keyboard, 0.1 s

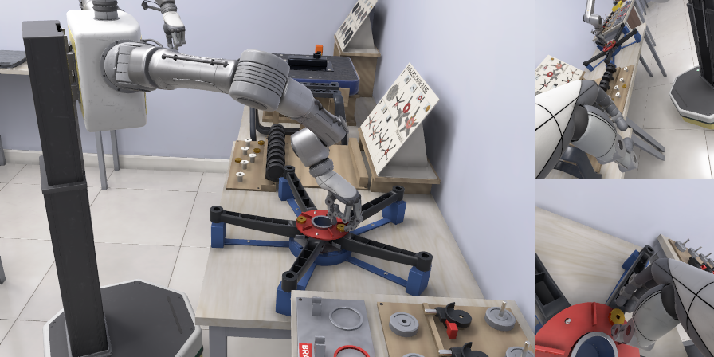R 222 735 1186, 0 100 -1, 83 -1 -56, 26, tips 15 30 134, 26 72 135, 7 72 135, -11 43 71. L -360 528 2119, 0 100 0, -54 0 84, 4, tips 17 -36 122, 19 -66 124, 7 -47 80, -11 -43 71. Base. Camera 1620, 2 46 89, 100 -4 0

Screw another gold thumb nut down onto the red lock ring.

R> a1 q8 L> x1
